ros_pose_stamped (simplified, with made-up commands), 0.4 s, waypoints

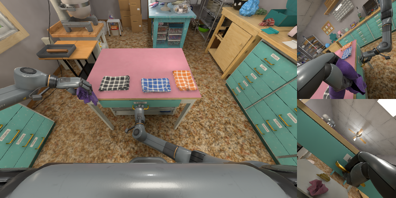R 512 76 13, 71 1 -71, 71 3 71, 0, tips 17 45 121, 24 54 123, 6 53 123, -13 56 120. L 479 353 251, 9 -24 -97, -40 88 -25, 15, tips 17 -31 123, 25 -63 124, 6 -62 125, -14 -58 121. Base. Head 0 54. Camera 125 1 695, 58 0 -81, 0 -100 0
right_pose: {position: {x: 0.5117, y: 0.0764, z: 0.0131}, orientation: {x: 0.643, y: 0.664, z: 0.268, w: 0.272}}
right_gripper: {position: 0.0000}
right_thumb: {thumb_x: 0.0172, thumb_y: 0.0449, thumb_z: 0.1206}
right_index: {index_x: 0.0242, index_y: 0.0542, index_z: 0.1231}
right_middle: {middle_x: 0.0056, middle_y: 0.0529, middle_z: 0.1227}
right_ring: {ring_x: -0.0134, ring_y: 0.0562, ring_z: 0.1203}
left_pose: {position: {x: 0.4792, y: 0.3526, z: 0.2513}, orientation: {x: -0.206, y: 0.970, z: -0.127, w: 0.019}}
left_gripper: {position: 0.0154}
left_thumb: {thumb_x: 0.0174, thumb_y: -0.0307, thumb_z: 0.1234}
left_index: {index_x: 0.0249, index_y: -0.0627, index_z: 0.1243}
left_middle: {middle_x: 0.0056, middle_y: -0.0625, middle_z: 0.1246}
left_ring: {ring_x: -0.0135, ring_y: -0.0577, ring_z: 0.1214}
base: {forward: 0.0000, left: 0.0000, turn_left: 0.000}
head: {pan: -0.001, tilt: 0.949}

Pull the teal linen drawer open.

right_pose: {position: {x: 0.4985, y: 0.0775, z: 0.0180}, orientation: {x: 0.643, y: 0.663, z: 0.270, w: 0.273}}
right_thumb: {thumb_x: 0.0214, thumb_y: 0.0687, thumb_z: 0.1082}
right_index: {index_x: 0.0232, index_y: 0.0387, index_z: 0.1155}
right_middle: {middle_x: 0.0056, middle_y: 0.0491, middle_z: 0.1206}
right_ring: {ring_x: -0.0135, ring_y: 0.0520, ring_z: 0.1185}
left_pose: {position: {x: 0.4779, y: 0.3524, z: 0.2522}, orientation: {x: -0.206, y: 0.970, z: -0.127, w: 0.020}}
left_gripper: {position: 0.0143}
left_thumb: {thumb_x: 0.0174, thumb_y: -0.0321, thumb_z: 0.1231}
left_index: {index_x: 0.0249, index_y: -0.0622, index_z: 0.1246}
left_middle: {middle_x: 0.0056, middle_y: -0.0625, middle_z: 0.1237}
left_ring: {ring_x: -0.0137, ring_y: -0.0576, ring_z: 0.1211}
base: {forward: 0.0002, left: 0.0000, turn_left: 0.000}
head: {pan: -0.001, tilt: 0.946}
